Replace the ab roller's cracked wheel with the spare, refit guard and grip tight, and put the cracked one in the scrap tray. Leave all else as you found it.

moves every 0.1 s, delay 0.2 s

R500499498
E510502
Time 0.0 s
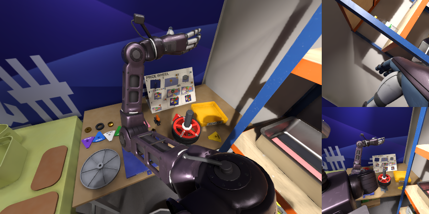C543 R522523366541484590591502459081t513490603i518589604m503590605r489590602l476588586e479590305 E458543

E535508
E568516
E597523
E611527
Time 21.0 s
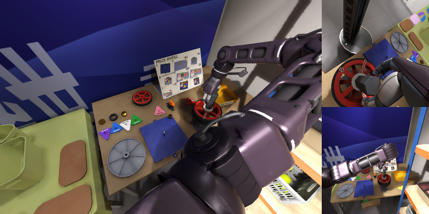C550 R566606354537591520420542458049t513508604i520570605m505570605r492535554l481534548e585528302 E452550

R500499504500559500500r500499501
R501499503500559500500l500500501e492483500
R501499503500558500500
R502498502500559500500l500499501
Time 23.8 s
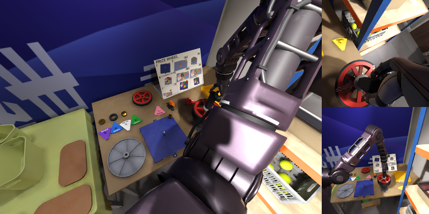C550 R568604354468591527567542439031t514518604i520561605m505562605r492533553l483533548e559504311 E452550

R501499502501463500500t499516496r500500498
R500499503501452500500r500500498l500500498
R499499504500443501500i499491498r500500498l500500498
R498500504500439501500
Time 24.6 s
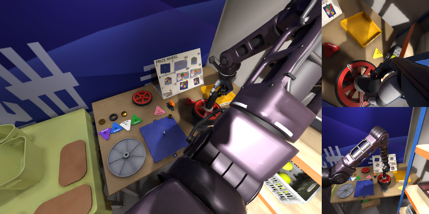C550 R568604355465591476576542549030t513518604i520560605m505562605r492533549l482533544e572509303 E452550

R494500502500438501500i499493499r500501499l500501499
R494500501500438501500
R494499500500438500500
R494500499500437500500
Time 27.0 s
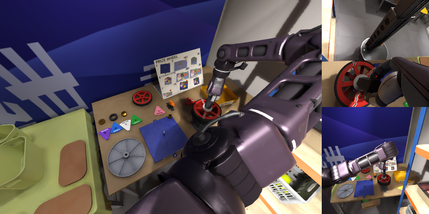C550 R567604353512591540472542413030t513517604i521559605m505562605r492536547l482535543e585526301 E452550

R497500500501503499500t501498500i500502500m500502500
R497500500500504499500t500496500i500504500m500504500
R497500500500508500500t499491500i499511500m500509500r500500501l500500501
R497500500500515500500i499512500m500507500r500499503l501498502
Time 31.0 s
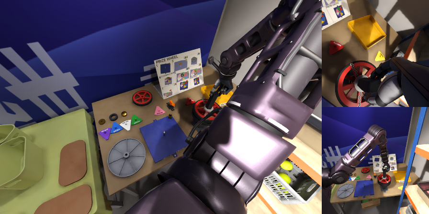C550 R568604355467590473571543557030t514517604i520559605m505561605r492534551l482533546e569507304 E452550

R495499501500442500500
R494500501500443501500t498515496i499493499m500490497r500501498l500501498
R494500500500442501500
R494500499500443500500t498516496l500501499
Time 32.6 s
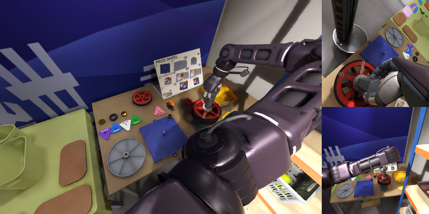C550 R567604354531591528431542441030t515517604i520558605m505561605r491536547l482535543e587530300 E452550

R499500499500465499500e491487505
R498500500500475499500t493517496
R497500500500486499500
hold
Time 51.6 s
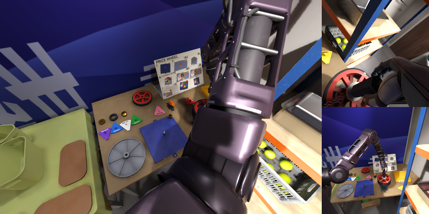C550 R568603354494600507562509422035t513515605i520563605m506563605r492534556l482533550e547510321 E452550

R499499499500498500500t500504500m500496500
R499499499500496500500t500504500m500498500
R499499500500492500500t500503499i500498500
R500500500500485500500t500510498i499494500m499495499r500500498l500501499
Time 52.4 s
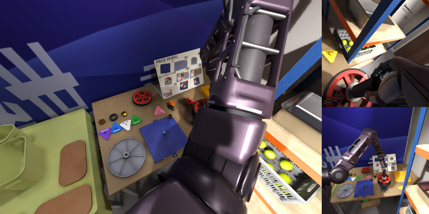C550 R568603354492600504584509447027t514521604i520561605m505560605r492534553l482533548e546507319 E452550

R499499500500450500500t499513497m500491498r500500498l500500498e522490482
R499499501500449500500t499515496i499494499m500490497r500500498l500500498e530493479
R499499501500449500500t500517495r500500498l500500498e534496477
R499499501500449500500t500517495r500500498
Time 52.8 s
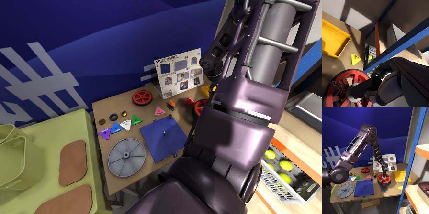C550 R568603354491600498599509513027t513521604i520560605m505560605r492533551l482533546e552502312 E452550

R498500501501449500500r500500498l500501498
R498499500501450500500i499493498m500489496r500501498
R497499500500453500500
R498500500500458500500
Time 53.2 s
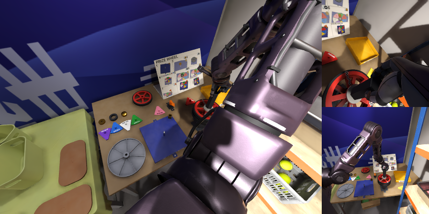C550 R568603355495600493560509580026t513521604i520560605m505560605r492534548l482534544e563501304 E452550

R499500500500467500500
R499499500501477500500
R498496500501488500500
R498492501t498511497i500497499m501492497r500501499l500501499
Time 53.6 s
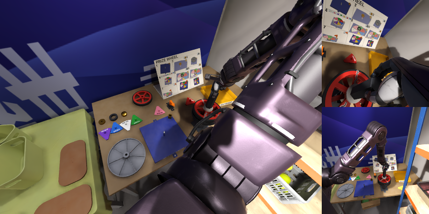C550 R567603355498600491524509597026t513521604i520559605m505559605r492534548l482534543e569502298 E452550

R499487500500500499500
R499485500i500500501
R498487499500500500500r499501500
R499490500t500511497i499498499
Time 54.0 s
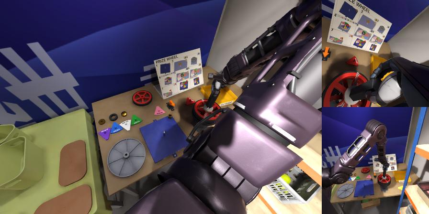C550 R567599355499600491521509597025t512521604i520557604m506561605r492535547l482535543e566498297 E452550

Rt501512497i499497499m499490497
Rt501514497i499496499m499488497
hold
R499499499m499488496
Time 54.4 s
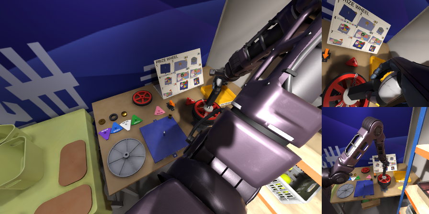C550 R567596355498600491520509598025t512521604i519556604m506561605r491536547l482535542e564496297 E452550

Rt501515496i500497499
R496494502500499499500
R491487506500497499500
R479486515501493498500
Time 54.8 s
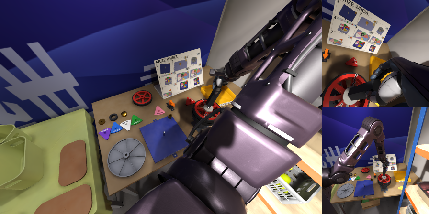C550 R567596355499600491520509598024t512521604i519555604m505560606r491536547l482535542e563496297 E452550

R466493526502489497500
R458501533502486497500t500516496m500487496
R456507536502485496500t500517495m500487495
R457513535502485496500
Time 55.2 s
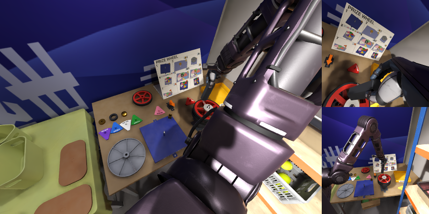C550 R556593365503600493507507600024t512521604i519555604m505560606r491536547l482535542e554495303 E452550

R459520533503485497500
R466529527503487498500
R475540520502491498500
R485546512502495499500e516544526
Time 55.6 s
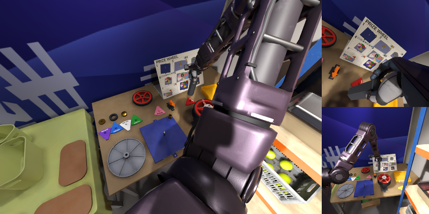C550 R541601378509600497487504599024t512522604i519555604m505560605r491536547l482535542e549503315 E452550

R492548506501497500500
R497543501
R499534499
R500520498
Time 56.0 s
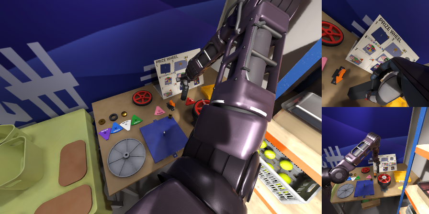C550 R536621381510599498482504598024t512522604i519555604m505560605r491536547l482535542e555520324 E452550

R499509498501500500500
hold
hold
R500499499
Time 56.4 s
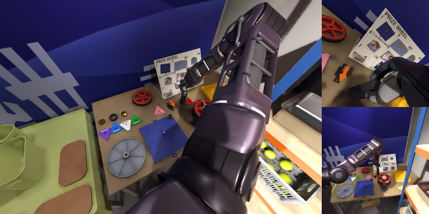C550 R536625381510599499482503598024t512522604i519555604m505560605r491536547l482535542e558526325 E452550

hold
hold
hold
R500499499
hold
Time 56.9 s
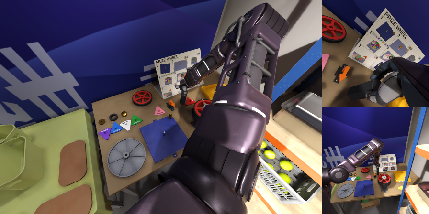C550 R536625381510599499482503598024t512522604i519555604m505560605r491536547l482535542e558526325 E452550

hold
hold
R499502498e500503500
R499509498e500510500
R500518499e500519500
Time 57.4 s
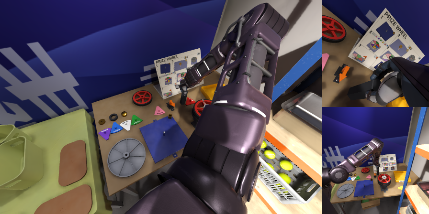C550 R536625381510599499482503598024t512522604i519555604m505560605r491536547l482535542e558526325 E452550

R500524500e500526501
R500526499e501528501
R499525499i500498500m500486494e501526501
R499520499e500522500
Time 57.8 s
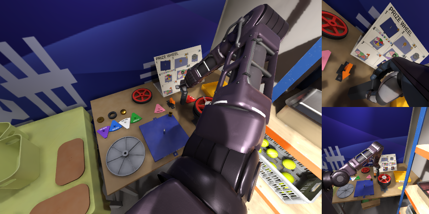C550 R536626381510599499482503598024t512522604i519555604m505560605r491536547l482535542e558527325 E452550

R499511499e498513499
R499503499
hold
hold
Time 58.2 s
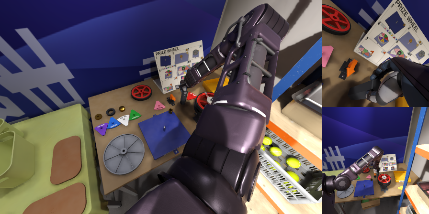C550 R536624381510599499482503598024t512521604i520555605m506560605r491536547l482535542e558526325 E452550

hold
hold
R500508499
R500516499
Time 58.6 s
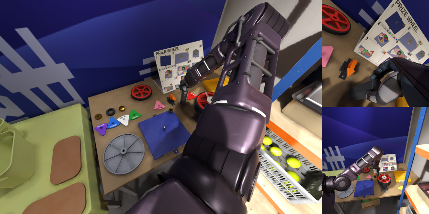C550 R536625381510599499482503598024t512521604i520555605m506560605r491536547l482535542e558526325 E452550

R500521499
R499520500
R499516499
R500510499
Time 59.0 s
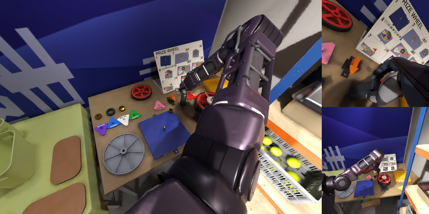C550 R536633381510599499482503598024t512522604i520555605m506560605r491536547l482535542e560534327 E452550

hold
hold
hold
hold
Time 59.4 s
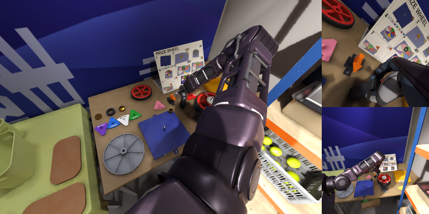C550 R537635381510599499482503598024t512521604i520555605m506560605r491536547l482535542e561537327 E452550

Rt501513497m499489496
Rt500504499i500499500m500496499
Rt500499500i500501500m500501500
Rt500497500i500503500m500503500
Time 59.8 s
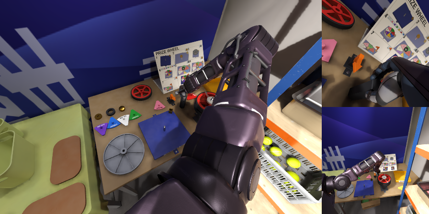C550 R537635381510599499482503598024t513521605i520555605m506560605r491536547l482535542e561537327 E452550

Rt500495500i500506500m500505500
Rt500483499i500517500m500515499r500500501l500499503
Rt500486500i500515501m500512500r500498505
Rt500491500m500507500r500499504l500499505
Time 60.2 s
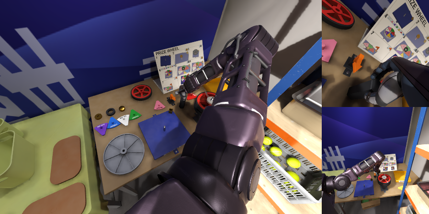C550 R537635381510599499482503598038t513514605i520563605m506567605r491536548l482535543e561537327 E452550

Rl500499502
Rm500499500r500500502l500500501
R499499499l501500501
R499494499r500500502
R499487499
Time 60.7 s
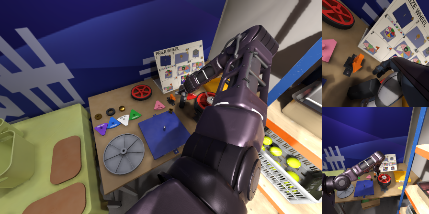C550 R537635381510599499482503598056t513505605i520573606m506574605r491534552l481533547e561537327 E452550

R499478499r500500502l500500501
R499473499l500500501
R500475499l500500501
R500481499l500500501
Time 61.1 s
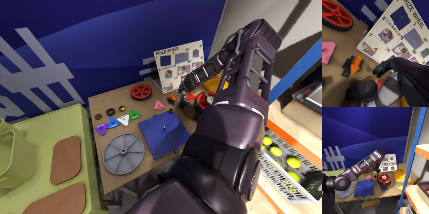C550 R536629381510599499482503598056t513505605i520573606m506574605r491534554l482533548e559529326 E452550

R500489500
hold
hold
hold
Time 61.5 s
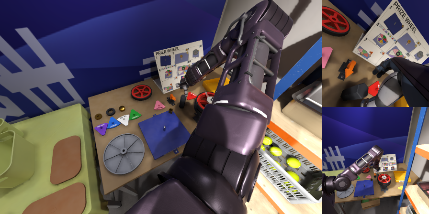C550 R536622382510599499482503598056t513505605i520573606m506574605r491534555l482533549e558524325 E452550

Ri500501500m500499500
Rt500496500i498505500m499489497
Rt500491500i496511500m498472484
Rt500487499i494513498m499467469
Rt500488499i495510498m501475465
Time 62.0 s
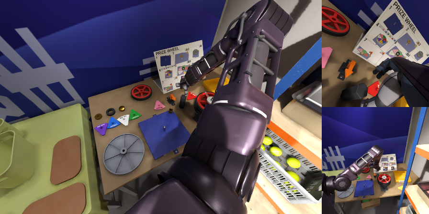C550 R536622382510599499482503598056t513501605i518579606m504561601r491534555l482533549e558524325 E452550

hold
hold
Rm500499495
Rm500500496
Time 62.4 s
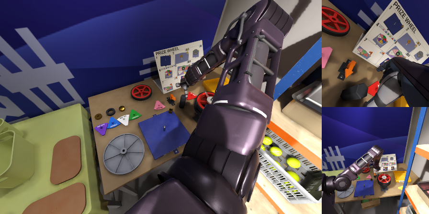C550 R536622382510599499482503598060t513490603i513589604m505536566r491534555l482533549e558524325 E452550

R502493497500501502500m500501497
R507482494499503507500
R512467491499506513500
R518454487498508518500
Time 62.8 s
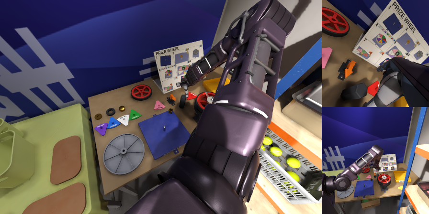C550 R538620381506600498484503599061t513490603i513589604m505537563r491534555l482533549e559522322 E452550

R525448485499511523500
R531447485500514527500
R537455482501517528500t500501500i500499500
R543466478502518528500
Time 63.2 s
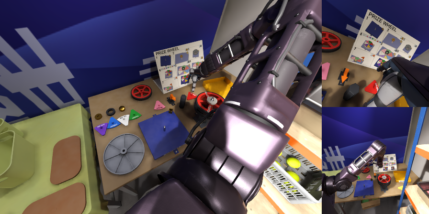C550 R546600376476597499498501600061t513490603i513589604m505537562r491534555l482533549e569510308 E452550

R545479471503519525500t500506502i500498501
R543492464504519519500t500502501
R539501460504518513500t500504501i499496501
R536505459503516509500
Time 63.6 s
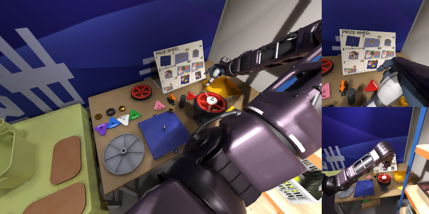C550 R563590365446583513523500597057t513493604i513587604m505537562r491534555l482533549e585512286 E452550

R530506463502514507500t500503501i500496501
R524506470502511506500t500509502i500491502m500500498r500500499
R515505481501507504500t500503501i500496501m500500499r500499500
R507502492t500509501i500490501m500500498r500500499l501500499
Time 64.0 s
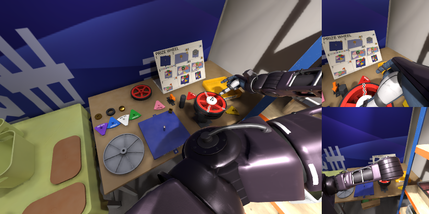C550 R576592351440575528542500591050t513497605i513581606m505537562r491534555l482533549e595520265 E452550

Rt501514501i501486501m500500497r500500498l501500498
R498500501500500499500t500515501i501485501
R498499500t500491498i500510498m500500502r500500502l500499502
Rr500500502l500500501
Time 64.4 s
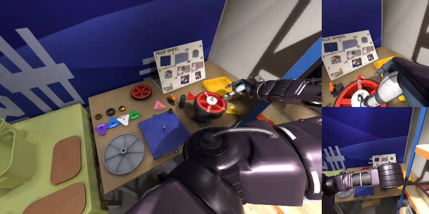C550 R578593349440574530545500589026t513512607i513565608m505537559r491534553l482533548e595521262 E452550

Rl500500501
R497501500r500500501l500500501
R494505502
R490511504
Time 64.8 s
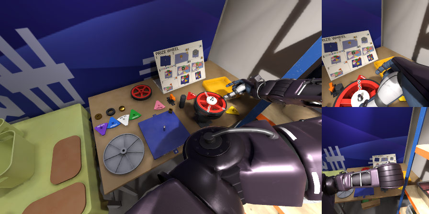C550 R578593349440574530545500589049t513497605i513581605m505537562r491534555l482533549e595521262 E452550

R486518506
R483523508
R482525508
R484524507
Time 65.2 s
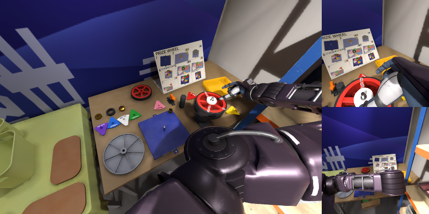C550 R573600351440574530545500589050t513497605i513582605m505537562r491534556l482533550e599532262 E452550

R488523505
R493521503
R496517501
R497512500
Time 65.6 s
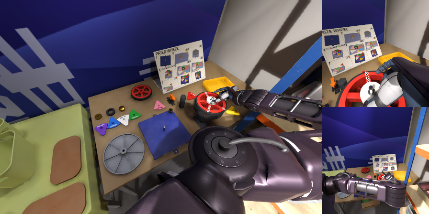C550 R569609354440574530545500589050t513497605i513582605m505537562r491534556l482533550e602547262 E452550

R498507499
hold
hold
R499499500t500505500i500494500
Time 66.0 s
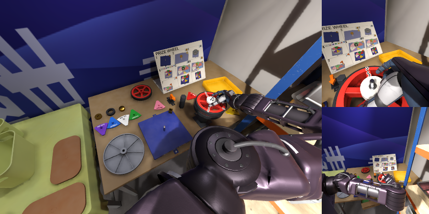C550 R569613354440574530545500589050t513497605i513582605m505537562r491534556l482533550e602551262 E452550

hold
Ri500494500
Rt500504500i500494500
Rt500504500i500494500
Ri500494500
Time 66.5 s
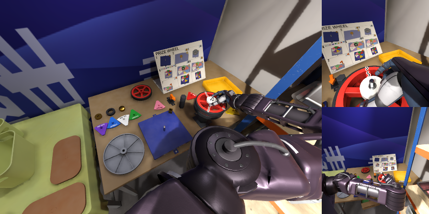C550 R569613354440574530545500589041t513502605i513574605m505537562r491534556l482533550e602551262 E452550

Rt500503500i500495500
Rt500503500i500495500
Rt500503500i500495500
Rt500503500i500498500
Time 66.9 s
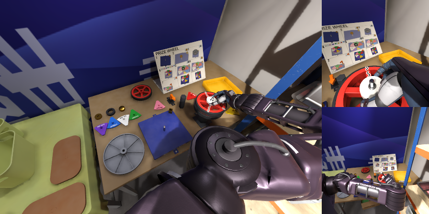C550 R569613354440574530545500589034t513506605i513568605m505537562r491534556l482533550e602551262 E452550

Rt500501500i500498500
Rt500506500i500493500m500500498r500500498l501500498
Rm500500497
Rt500508500i501491499r500500497
Rm500500497l501500498
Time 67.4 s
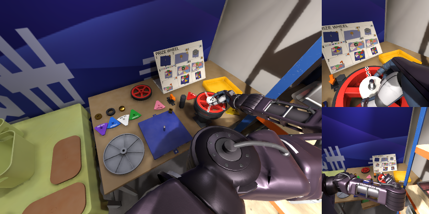C550 R569613354440574530545500589032t513507605i512566606m505537560r492534554l482533549e602551262 E452550

Rt500508500r500500498
Rm500500497r500500498l500500498
Rt500508499r500500498l500500498
hold
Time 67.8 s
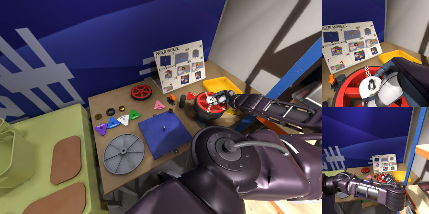C550 R569613354440574530545500589031t513508605i513565605m505537557r492534552l483533547e602551262 E452550

Rm500500498r500500498l500501498
R498500500
hold
hold
R499494500t501508500r500501499l500501499
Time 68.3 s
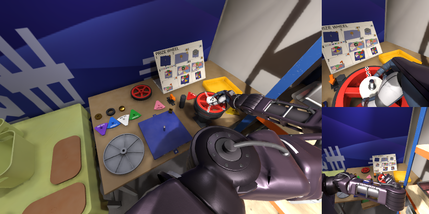C550 R569613354440574530545500589031t513508604i513566605m505537554r492534549l482534544e602551262 E452550

R499487500
R498479500
R496475501
R487475507500499500500r500501499
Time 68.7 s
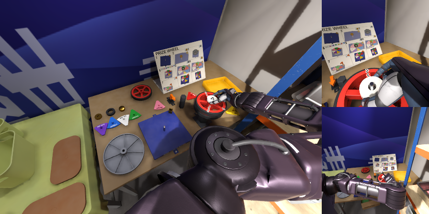C550 R569608354440575530545500589031t513508604i513565605m505537554r492534549l482535544e602546262 E452550

R477478516500497500500
R464486525500495500500
R456495531500493500500
R451503532501492500500
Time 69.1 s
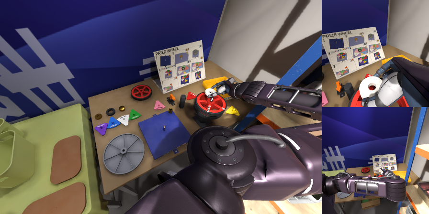C550 R561600359439575527542500591031t513508604i513565605m505537554r492535548l482535543e601540269 E452550

R449509531501493500500
R449515527500493500500
R449520522500492500500
R448524519500492500500
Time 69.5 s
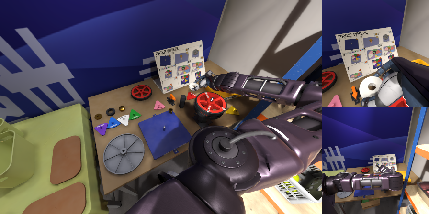C550 R541603371437574521532500595031t513508604i513565605m505537554r492535548l482535543e597549287 E452550

R447524517501492500500
R447524516500493500500
R448524515500492500500
R448524513500492499500
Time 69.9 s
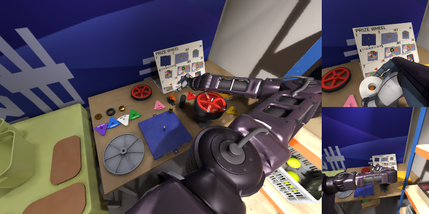C550 R520613379434574514521500598031t513508604i513565605m505537554r492535548l482535543e588557305 E452550

R448524511501492499500
R446524508500492500500
R447525505500492500500
R446526501500492500500
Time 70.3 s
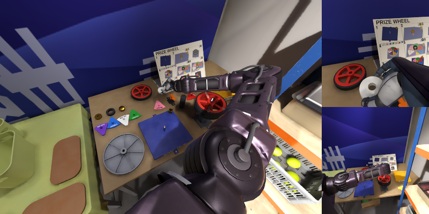C550 R496624384433574505508500600031t513508604i513565605m505537554r492535548l482535543e572556322 E452550

R446527498500492500500e457522520
R452530496500493500500e470538509
R461536496500495500500e473544504
R475540498500497501500e477544499
